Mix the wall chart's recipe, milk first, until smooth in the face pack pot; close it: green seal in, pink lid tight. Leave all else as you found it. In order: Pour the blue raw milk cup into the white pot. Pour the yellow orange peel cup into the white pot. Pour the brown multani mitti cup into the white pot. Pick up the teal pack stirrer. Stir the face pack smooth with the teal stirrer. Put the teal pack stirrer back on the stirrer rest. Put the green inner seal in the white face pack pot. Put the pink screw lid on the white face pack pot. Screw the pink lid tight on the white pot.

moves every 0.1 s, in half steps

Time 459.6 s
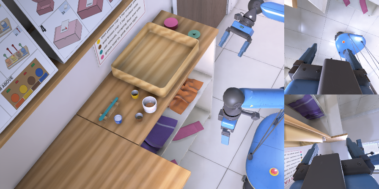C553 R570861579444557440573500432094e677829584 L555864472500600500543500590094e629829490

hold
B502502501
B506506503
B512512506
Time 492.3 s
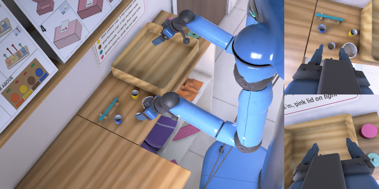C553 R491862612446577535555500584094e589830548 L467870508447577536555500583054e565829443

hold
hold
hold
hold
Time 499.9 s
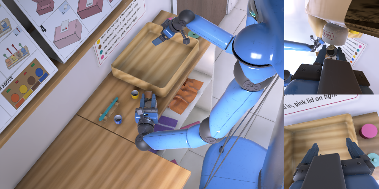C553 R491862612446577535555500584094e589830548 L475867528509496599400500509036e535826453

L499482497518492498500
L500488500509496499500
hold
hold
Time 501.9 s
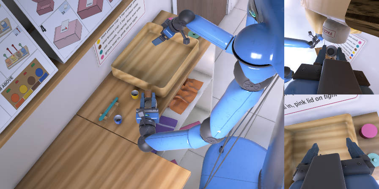C553 R491862612446577535555500584094e589830548 L475865528506490599400500506036e536826453

hold
hold
hold
hold
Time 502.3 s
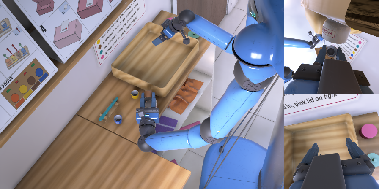C553 R491862612446577535555500584094e589830548 L475865528506490599400500506036e536826453

hold
hold
hold
hold
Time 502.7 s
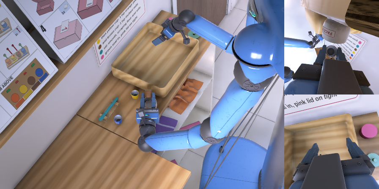C553 R491862612446577535555500584094e589830548 L475865528506490599400500506036e536826453

hold
hold
hold
hold
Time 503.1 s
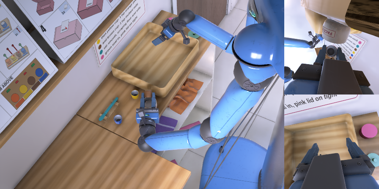C553 R491862612446577535555500584094e589830548 L475865528506490599400500506036e536826453

hold
hold
hold
hold
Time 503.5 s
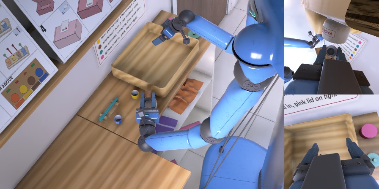C553 R491862612446577535555500584094e589830548 L475865528506490599400500506036e536826453

hold
hold
hold
hold
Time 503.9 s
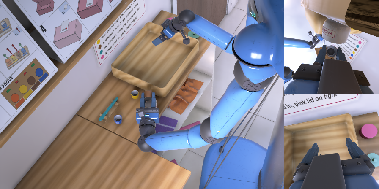C553 R491862612446577535555500584094e589830548 L475865528506490599400500506036e536826453

hold
hold
hold
hold
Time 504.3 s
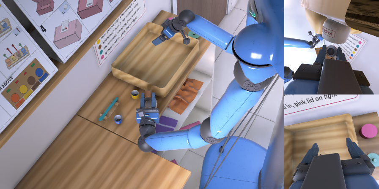C553 R491862612446577535555500584094e589830548 L475865528506490599400500506036e536826453

hold
hold
hold
hold
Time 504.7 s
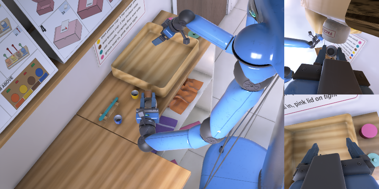C553 R491862612446577535555500584094e589830548 L475865528506490599400500506036e536826453

hold
hold
L502514501489506502500
L501526503473512503500
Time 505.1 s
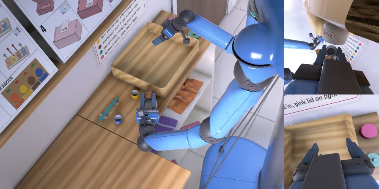C553 R491862612446577535555500584094e589830548 L476867528510496599400500510036e535826453

L502522507455520506500
L505514510438528511500
L505510508432530517500
L506506507430530521500
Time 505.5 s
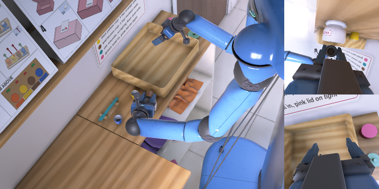C553 R491862612446577535555500584094e589830548 L477870530527542587404500530036e534825454

L506502507431532525500
L507498505434532528500
L509496504434532533500
L509496504437532536500
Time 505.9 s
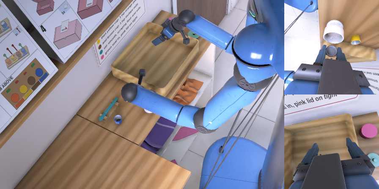C553 R491862612446577535555500584094e589830548 L478870531528583547415500552036e531823462

L510496502439530541500
L509494499442532544500
L502478494457540546500
L492466486472548545500
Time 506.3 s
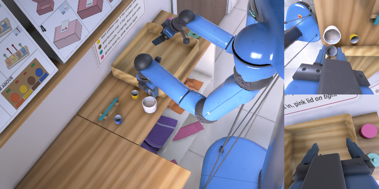C553 R491862613446577535555500584094e589830548 L479866531504600509433496574036e533822471

L481464476486556544500
L473470470493560542500
L470482467495562541500
L468494466495564541500
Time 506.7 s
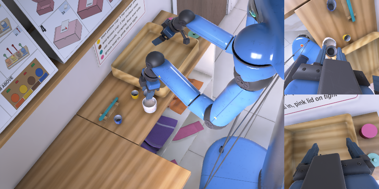C553 R491862612446577535555500584094e589830548 L473861524475597508476486596036e540825466

L466506466495564541500
L466520466497564542500
L468538466496564544500
L470552467496564544500
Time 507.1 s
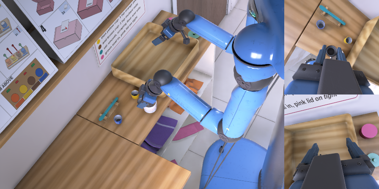C553 R491862612446577535555500584094e589830548 L466867517453585522528491595036e552829454

L475568471497558537500
L479576475497548531500
L487568484499528519500
L495550492
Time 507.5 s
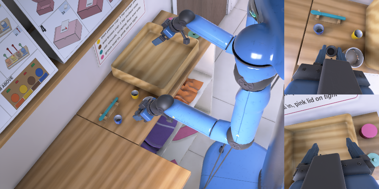C553 R491862612446577535555500584094e589830548 L462881512446576536555500583036e559830447

L499530497
L501516498
hold
L500502500
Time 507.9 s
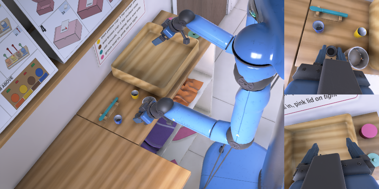C553 R491862612446577535555500584094e589830548 L462884512446576536555500583036e559830447

L500502500
hold
hold
R489496485494506498460 L500502500500500500518
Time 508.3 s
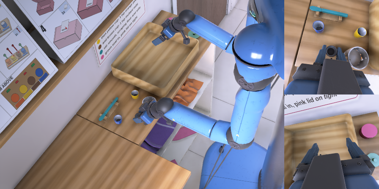C553 R491862612447577535555500583094e589830548 L462884512446576536555500583036e559830447

R474490467486514497460
R455486444474528495460
R442486422462542492500
R436488414454548491500
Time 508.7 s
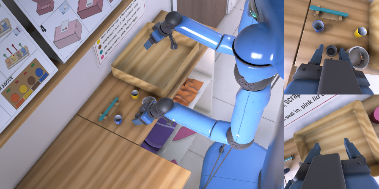C553 R482859600456585530571512569081e580829553 L462885512446576536555500583054e559830447

R437494412450550490460 L500498500
R439498413450550490467 L505488498
R440500415450550490500 L511478493
R440502415450550490500 L518460487
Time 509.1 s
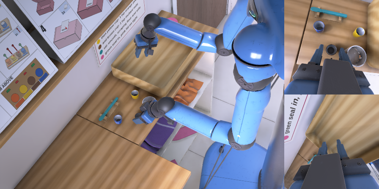C553 R469859581471595511592524530034e560826557 L463882512446576536555500583054e560830446

R440506415450550490500 L522444483
R438508415450552492500 L523440474500496500500
R436512414452552492500 L521444463500490500500
R433516412452550492500 L507454436500482500500
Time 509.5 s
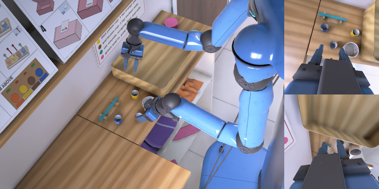C553 R455861563478597486597520484034e545820558 L468870506445576534552500585054e567829442

R432520410452548492500 L494466410500476500500
R437522418458542493500 L488476397500474500500
R445522430466534494500 L485482394500474500500
R460518453477524498500 L485484398500474500500
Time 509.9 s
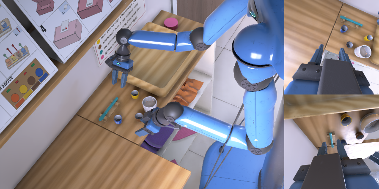C553 R442866545477590464587503451034e535814557 L466864485440576523536499593054e574828440

R476512474487514499500 L487486410498476499500
R490506488 L491490434498482499500
L494494459499490502500
L497498480
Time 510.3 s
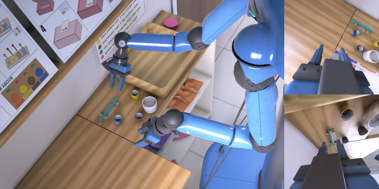C553 R439867541475588461584500446034e533813556 L464861469437576515523500597054e577828442

hold
hold
hold
hold
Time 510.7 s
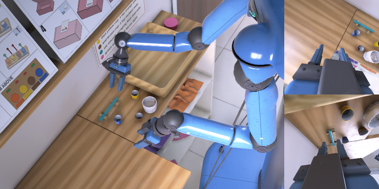C553 R439867541475588461584500446034e533813556 L464861469437576515523500597054e578828442

hold
hold
hold
hold
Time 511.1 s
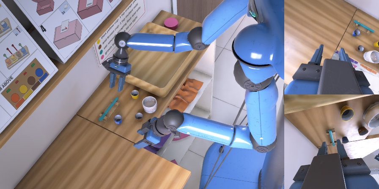C553 R439867541475588461584500446034e533813556 L464862469437576515523500597054e578828442

hold
hold
L500498500
hold
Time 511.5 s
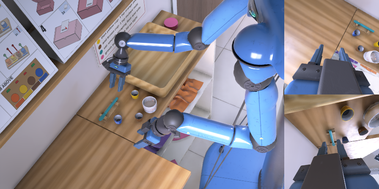C553 R439867541475588461584500446034e533813556 L464861469437576515523500597054e578828442

hold
hold
hold
R497512497
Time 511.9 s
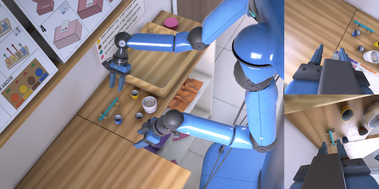C553 R439868541475588461584500446034e533813556 L464861469437576515523500597054e578828442

R496528494
R493542491
R492550488
R490548486
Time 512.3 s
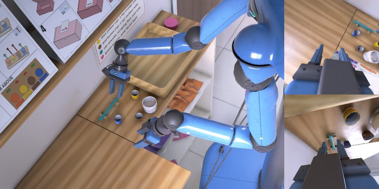C553 R437878539475588460584500446034e531811555 L464861469437576515523500597054e578828442

R492540486
R493526489
R496516494
hold
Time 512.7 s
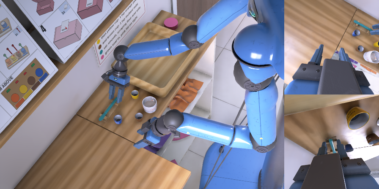C553 R435883537475588460584500446034e527809555 L464861469437576515523500597054e578828442

R500500500
R502500501500502500500
hold
hold
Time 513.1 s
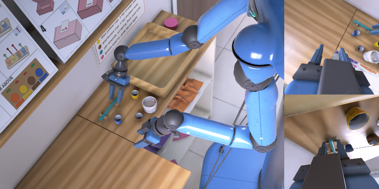C553 R436883537474588461584500445034e527809555 L464861469437576515523500597054e578828442

hold
hold
R500500500500500500466
hold
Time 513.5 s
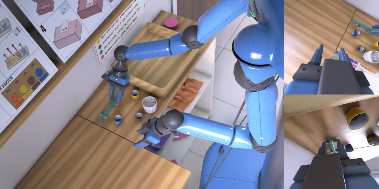C553 R436883537474588461584500445034e527809555 L464861469437576515523500597054e578828442

hold
hold
hold
hold
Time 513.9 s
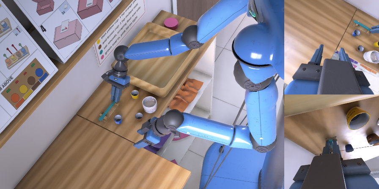C553 R436883537474588461584500445011e527809555 L464861469437576515523500597054e578828442

hold
hold
R503492499
R504476500
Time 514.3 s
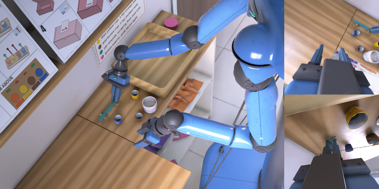C553 R436882537474588461584500445011e528809555 L464861469437576515523500597054e578828442

R511454498506494502500
R527432497519484505500
R542418497533476508500
R551414496543468510500
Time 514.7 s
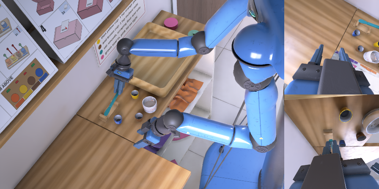C553 R442866536474593474590513458011e536815552 L464861469437576515523500597054e578828442

R555420495549462512500
R555430495551460511500
R555438497551460511500
R553444496551460511500
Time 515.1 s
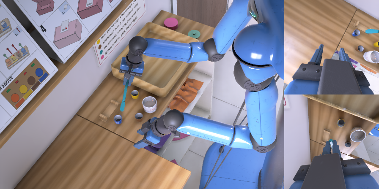C553 R455851536468595501595532495011e547821546 L464861469437576515523500597054e578828442

R553450496553460512500
R553454496553460512500
R551460496553460512500
R549468495553460514500
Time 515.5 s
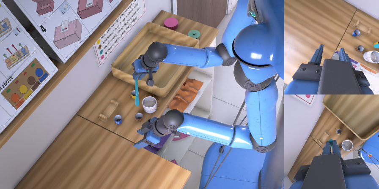C553 R466842535455585526587535536011e559825543 L464861469437576515523500597054e578828442

R545474494553460514500
R543478493553462514500
R541486494553462514500
R539494493551460513500
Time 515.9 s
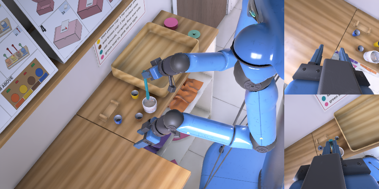C553 R475838533437566540567521571011e575829545 L464861469437576515523500597054e578828442

R533500493549462512500
R524506494543468510500
R514510497533476508500
R507510498521484506500
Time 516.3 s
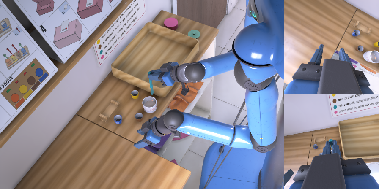C553 R480839533423549542549502587011e587830552 L464861469437576515523500597054e578828442

R503506499509490504500
R501502498504496501500
hold
hold
